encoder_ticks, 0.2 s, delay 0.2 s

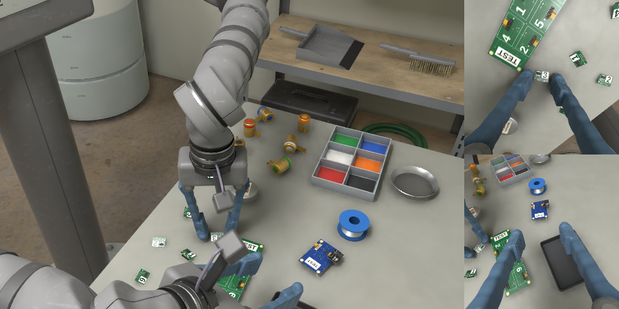R joints 58 25 -48 52 -97 84 -100, 699 -101 88, 12 84 -53, 99 -14 0, 54. L joints 72 9 -84 76 -143 108 -20, 547 -26 17, 0 0 -100, -79 -61 0, 28. Camera 878 -421 613, -46 61 -65, 80 59 -1
2710,2334,1498,2637,945,2998,909,54,2864,2148,1093,2916,423,3278,1815,28

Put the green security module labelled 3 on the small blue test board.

2709,2335,1499,2637,945,2998,908,54,2860,2144,1091,2925,418,3277,1829,28
